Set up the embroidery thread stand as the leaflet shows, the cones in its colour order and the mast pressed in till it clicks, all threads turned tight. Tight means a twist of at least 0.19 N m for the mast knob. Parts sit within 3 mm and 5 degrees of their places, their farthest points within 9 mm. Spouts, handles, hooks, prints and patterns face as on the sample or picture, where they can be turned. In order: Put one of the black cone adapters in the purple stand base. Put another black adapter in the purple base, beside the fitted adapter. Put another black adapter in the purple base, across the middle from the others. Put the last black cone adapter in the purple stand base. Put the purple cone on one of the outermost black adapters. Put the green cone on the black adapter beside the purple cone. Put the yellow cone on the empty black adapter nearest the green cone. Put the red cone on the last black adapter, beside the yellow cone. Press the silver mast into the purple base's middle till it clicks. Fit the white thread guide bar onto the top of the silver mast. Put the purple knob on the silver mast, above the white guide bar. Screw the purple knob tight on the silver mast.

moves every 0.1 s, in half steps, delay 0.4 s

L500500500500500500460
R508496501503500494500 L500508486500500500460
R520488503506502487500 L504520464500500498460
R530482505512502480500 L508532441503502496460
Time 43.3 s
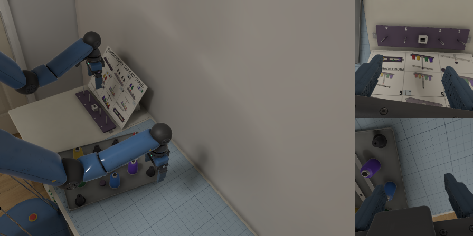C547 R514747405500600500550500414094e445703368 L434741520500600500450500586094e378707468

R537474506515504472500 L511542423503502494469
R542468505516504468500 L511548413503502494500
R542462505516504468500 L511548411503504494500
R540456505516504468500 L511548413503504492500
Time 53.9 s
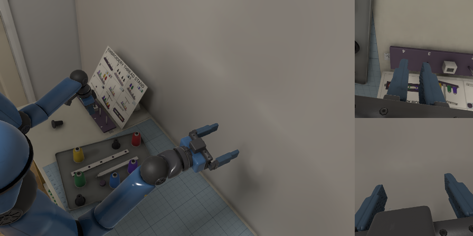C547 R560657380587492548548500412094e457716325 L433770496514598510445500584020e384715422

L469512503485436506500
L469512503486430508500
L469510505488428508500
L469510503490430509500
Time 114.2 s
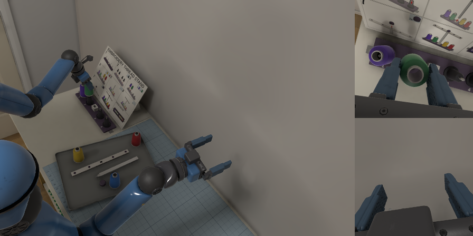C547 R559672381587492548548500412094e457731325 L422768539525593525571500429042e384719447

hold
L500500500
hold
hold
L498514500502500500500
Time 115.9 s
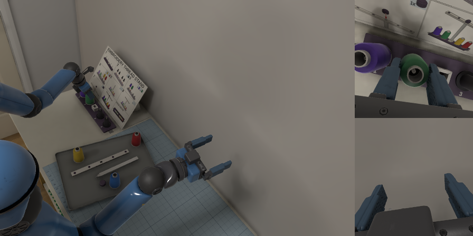C547 R559671381587491548548500412094e457731325 L421785539525593526571500429042e385718448

hold
L500500500
hold
hold
L500484498
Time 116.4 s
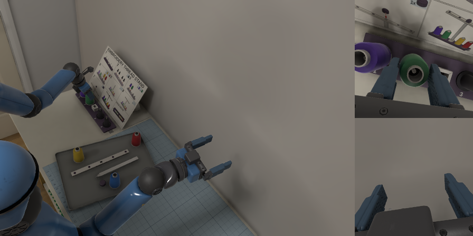C547 R559672381587491548548500412094e457731325 L421786539525593526571500429054e384718448

L500460498
L501444480500504502500
L501444445497508504500
L502454415497510506505
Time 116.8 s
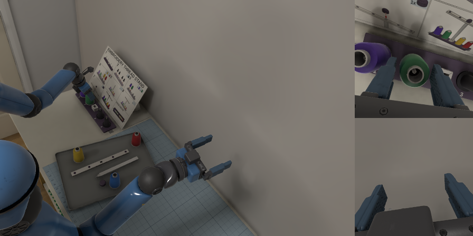C547 R559672381587491548548500412094e457731325 L421785539525593526571500429054e384718448

L503466399497514508500
L504478393496516510500
L504486393494516509500
L504490391494518509500
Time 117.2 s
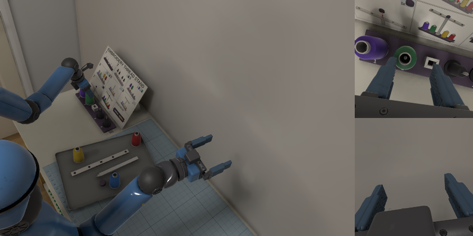C547 R559672381587491548548500412094e457731325 L422774531525594524568501427054e384722442

L504494391495520507500
L504498391495520507500
L502500391492518509500
L502504391492518509500
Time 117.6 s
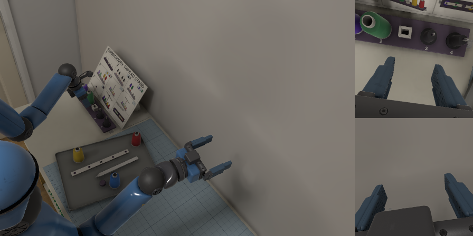C547 R559671381587491548548500412094e457731325 L423769508521596519559503419059e381729426

L504508391493520507500
L504510391493520507500
L504514393495518507500
L504520395495516505500
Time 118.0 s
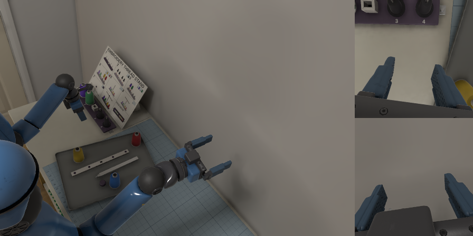C547 R559671381587491548548500412094e457731325 L423768485517598513547503412059e377733411

L503526397493514503500
L504530416495510503500
L503532446498506502500
L503526472498504502500
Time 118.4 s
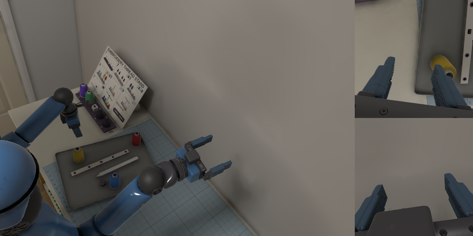C547 R559672381587491548548500412094e457731325 L425772459513599507533502406059e367734395

L502514490
hold
L500500500
hold
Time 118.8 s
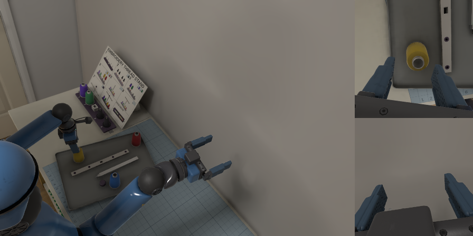C547 R559671381587491548548500412094e457731325 L425777446512599504528501404059e361733390

hold
hold
L502498500
hold
hold
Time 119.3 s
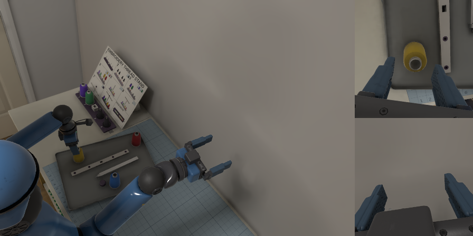C547 R559672381587491548548500412094e457731325 L426778445511599504527500404059e361733390

hold
L502514498
L504530499
L504536501
L504536501
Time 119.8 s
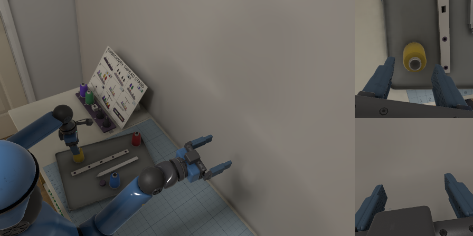C547 R559672381587491548548500412094e457731325 L426778445511599504527500404059e361733390

L502530498
L502522500
hold
L500502500
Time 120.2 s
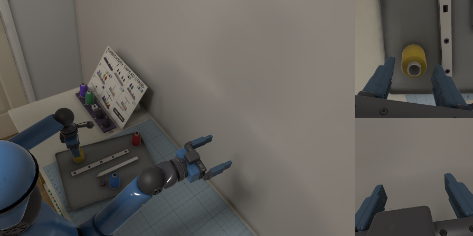C547 R559671381587491548548500412094e457731325 L427784445511599503527500404059e361733390

hold
hold
L500500500500500500478
hold
